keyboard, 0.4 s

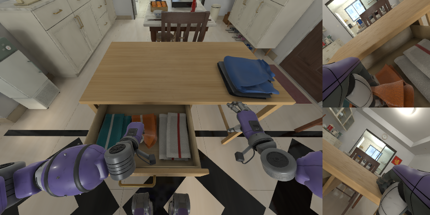R 309 434 254, 0 79 62, 0 -62 79, 96, tips 15 -12 123, 21 105 124, 4 106 125, -12 107 122. L -90 495 195, 1 98 18, 0 18 -98, 2, tips 16 -33 125, 21 -51 126, 4 -50 126, -12 -48 122. Base. Head 0 54. Camera 1214, 0 81 58, 100 0 0

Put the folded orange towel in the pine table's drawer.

L> f26 s24 k7 x2
